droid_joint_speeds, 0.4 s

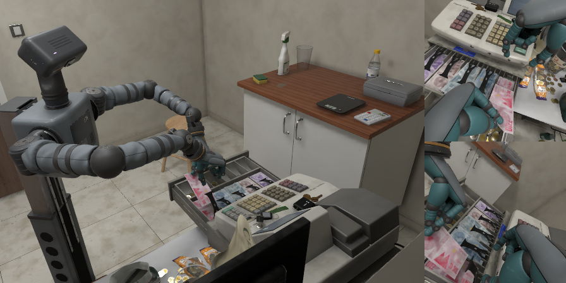R joints 100 19 -108 85 -98 43 -148, 519 44 229, 0 0 -100, 74 67 0, 30, tips 15 16 124, 15 78 126, 6 43 74, -10 40 66, -21 39 60. L joints 73 63 -87 98 107 -48 31, 434 142 180, -40 -57 -72, -92 21 34, 0, tips 6 -44 124, 18 -44 123, 6 -46 64, -10 -43 56, -22 -42 51. Torso joints 759. Camera 696 -899 922, -15 85 -50, 99 15 -4

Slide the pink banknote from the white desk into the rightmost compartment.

[0.00, 0.00, 0.00, 0.00, 0.00, 0.00, 0.00, 0.69, 0.000, 0.000, 0.000, 0.000, 0.000, 0.000, 0.000, 0.000, 0.000, 0.000, 0.000, 0.000, 0.000, 0.000, 0.000, -0.16, -0.16, -0.02, -0.18, 0.00, 0.14, -0.07, 1.00, 0.000, 0.000, 0.000, 0.000, 0.000, 0.000, 0.000, 0.000, 0.000, 0.000, 0.000, 0.000, 0.000, 0.000, 0.000, 0.000]
